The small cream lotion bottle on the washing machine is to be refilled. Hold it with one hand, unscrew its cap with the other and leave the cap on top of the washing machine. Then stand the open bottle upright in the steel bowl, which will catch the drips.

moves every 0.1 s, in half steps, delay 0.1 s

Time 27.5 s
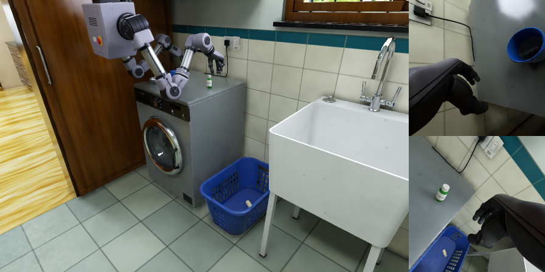C528 R516598620510599496565497576034t515522624i523571626m505571625r489540566l473537560e453608564 L449609755498583556402487515054t515488625i524419625m505419625r489460566l473462560e386607680

B508447437
B512444433
B517440429
B521436425
B526434423
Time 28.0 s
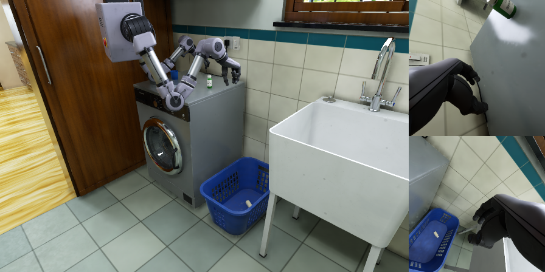C528 R534598565508599494581497558034t515522624i523571626m505571625r489540566l473537560e461608525 L501610712511583555409487538054t515488625i524419625m505419625r489460566l473462560e425607654

B530433420
B535433419
B539435419
B541436419
B542438420
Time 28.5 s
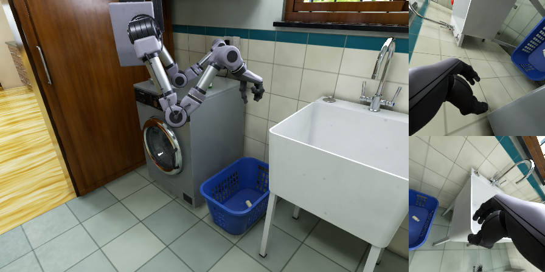C528 R549598500506599492594497533034t515522624i523571626m505571625r489540566l473537560e468608483 L559610650526583550423487563054t515488625i524419625m505419625r489460566l473462560e471606617

B541439421
B540441423
B537444427
B536446431
B534449435
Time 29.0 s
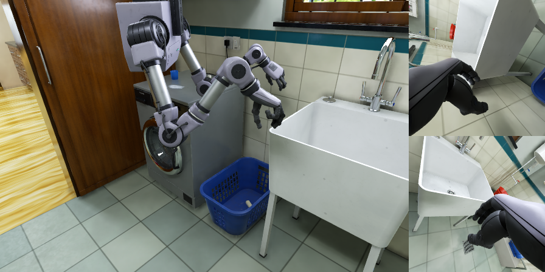C528 R549598438504599491600497505034t515522624i523571626m505571625r489540566l473537560e466608445 L600609580539583541444486582054t515488625i524419625m505419625r489460566l473462560e505606573

B532454441
B530458444
B526463451
B523468458
B520473464
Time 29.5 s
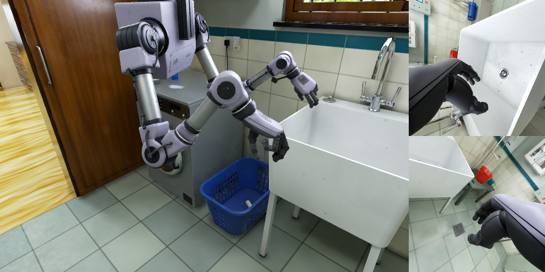C528 R538598394502599490599497485034t515522624i523571626m505571625r489540566l473537560e459608419 L617609522546583532461487591054t515488625i524419625m505419625r489460566l473462560e522606537

B516478471
B512484478
B508489485
B504495493
hold
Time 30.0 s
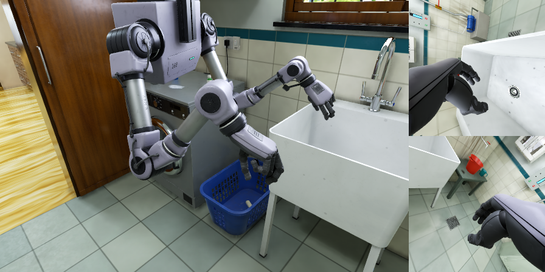C528 R530598376501599490597497476034t515522624i523571626m505571625r489540566l473537560e455608410 L620610497549583527470487594054t515488625i524419625m505419625r489460566l473462560e526607523

hold
hold
hold
hold
B502506500
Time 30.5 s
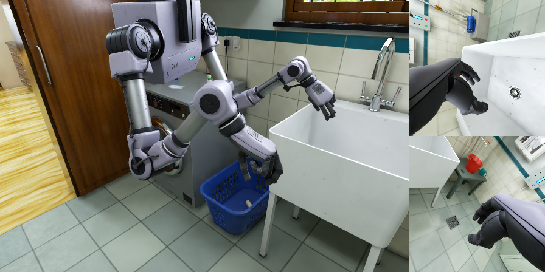C528 R530598376501599490597497476034t515522624i523571626m505571625r489540566l473537560e455608410 L620610497549583527470487594054t515488625i524419625m505419625r489460566l473462560e526607523

B506519500
B511535501
B514544501
B514544501
B511534500
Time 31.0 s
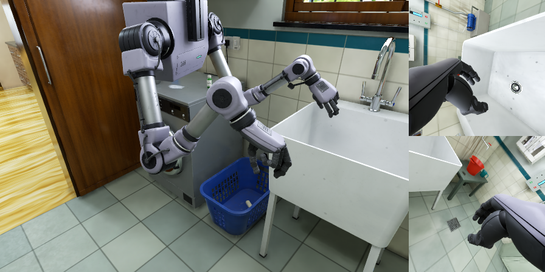C528 R541598388501599490597497477034t515522624i523571626m505571625r489540566l473537560e467608423 L631609509549582528469487594054t515488625i524419625m505419625r489460566l473462560e538607536

B506518500
hold
hold
hold
hold
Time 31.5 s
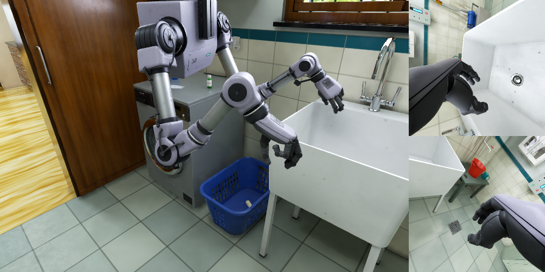C528 R546598393500599489597497477034t515522624i523571626m505571625r489540566l473537560e471608426 L636610514549583527469487594054t515488625i524419625m505419625r489460566l473462560e542607540

hold
hold
hold
hold
L498512507495506491500
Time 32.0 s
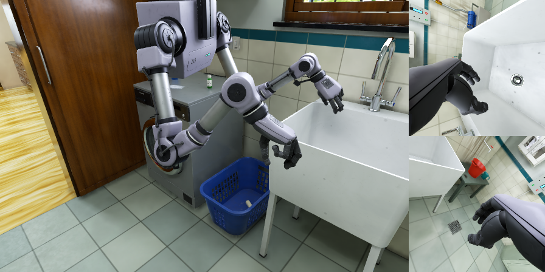C528 R546598393501599490597497477034t515522624i523571626m505571625r489540566l473537560e471608426 L636610514549583527469487594054t515488625i524419625m505419625r489460566l473462560e542607539

L494526514490512480500
L479536522485518468500
L466534525479520462500
L450526529474516456500
L435516532468510453500
